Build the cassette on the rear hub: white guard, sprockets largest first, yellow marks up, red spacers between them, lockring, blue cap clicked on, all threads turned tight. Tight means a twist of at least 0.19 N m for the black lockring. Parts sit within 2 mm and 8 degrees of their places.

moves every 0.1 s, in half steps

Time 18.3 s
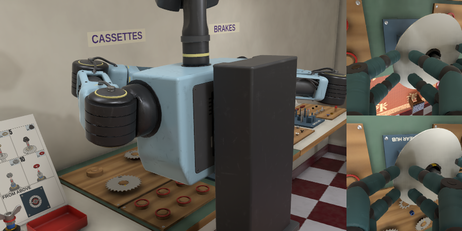C516 R548602545475593472438462431010t519487631i519513631m481513631r481487631e619561507 L528602524525592529561462569010t519513631i519487631m481487631r481513631e449541471

R496544491 L506542499
R498548490t500500499i500504500m500505501r500509495 L506546499t500505500i500502499m500511494r500505500
R499536492t500497499i500506500m500506500r500506495 L504536500t500506500i500500499m500508494r500506500
Rt500497499r500505495 Li500499499m500507494
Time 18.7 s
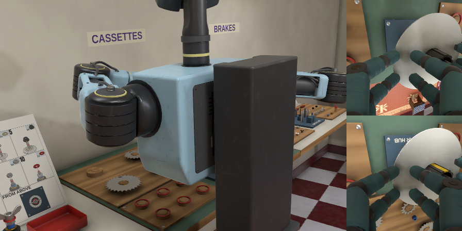C516 R547608545475592471438462431014t519486631i519516631m481516631r481486631e619560506 L528608524525592529561462569014t519516631i519487631m481486631r481516631e449544472

R500506496t500496499r500505496 L503506497i500498500m500506495
R504500498t500496500 L502500495i500497500m500506496
R504496500t500495501m500501500r500505497e493506529 L499496494i500496501m500505497
R504494500r500503498 L499494494i500495501m500504498
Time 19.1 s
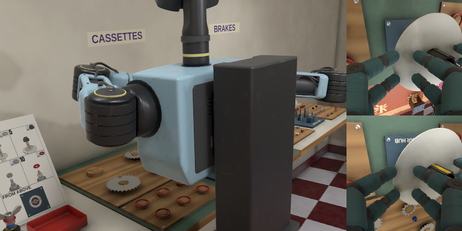C516 R548609545474592471438461431021t519482630i519519631m481519631r481487628e619560506 L528609524526592529561461569018t519519631i519485630m481487628r481519631e449544472

R504494498t500497501r500501500 L498494494i500495501m500502499
Rt500500501r500499501 Li500497501m500500501
Rr500498502 Lm500498502
Rr500496502 L500500496m500497502
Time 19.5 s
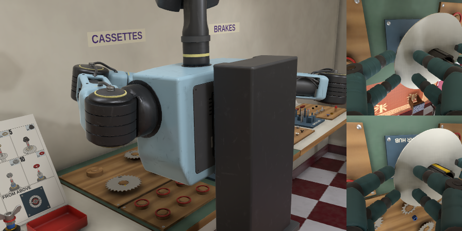C516 R548608546474592471439461431022t519480631i519519631m481519631r481487629e619561506 L528608523526592529561461569022t519519631i519481631m481487628r481519631e448544471

Rr500495502 Lm500495502
Lm500495502
Rr500497501
hold
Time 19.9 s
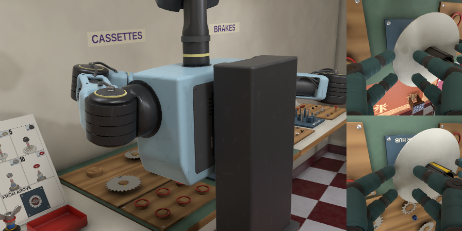C516 R548608546474592471439461431022t519481631i519519631m481519631r481482630e619561506 L528608523526592529561461569022t519519631i519481631m481482631r481519631e448544471

R502502495 L500502496
Lm500499500
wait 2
R502474495t500505500i500494500m500495500r500504500 L500474496t500495500i500505500m500505500r500496500
R500446496 L498446496
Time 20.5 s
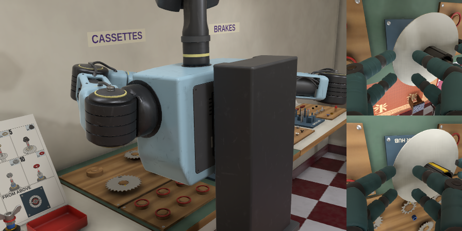C516 R548606545474592471439461431018t519483631i519517631m481517631r481483631e619561506 L528606523526592529561461569018t519517631i519482631m481483631r481517631e448544471

R492418501t500505500m500495500r500504500 L491420499t500495500i500505500r500496500
R477410508498498501500t500502499i500496498m500497499r500503499e482492580 L478412505t500498499i500503499m500503499r500497499
R445430524498494501500t500506498i500490496m500491497r500509497e466484619 L448430520500496500500t500494498i500509497m500509497r500491497
R411458540498490501500t500502499i500497499m500498499r500502499e445474652 L417460535500490500500t500498499i500503499m500502499r500498499
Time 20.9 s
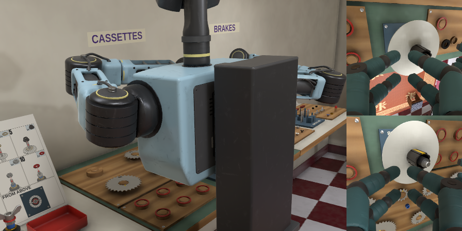C516 R543593548474592471440461430004t519489630i519509629m481511630r481489629e618560513 L523593525526592530560461569006t519511630i519489630m481489630r481511629e446539469

R386488553500486500500t500504499i500494498m500494498r500505498 L396490547500486500500t500496499i500506498m500506498r500495498
R374506561500486500500t500498501i500505502m500503502r500497502 L389508550500484500500t500503501i500497502m500497502r500502502
R371520560501484502500 L388520548500484500500r500502502
R375526558501484502500i500505502 L391528545501484502500
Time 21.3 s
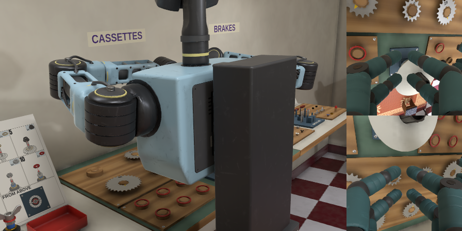C516 R523594559478592467446460426007t519488631i519512630m481512631r481488630e607554537 L505594534523592531554461575008t519513631i519488631m481489631r481512631e437540465

R376534555503484501500 L391534545501484502500
R377538557503484501500 L393538546501484502500i500499500
R376544555503484501500 L393544546501482502500
R376548555503484501500 L393546546501482502500
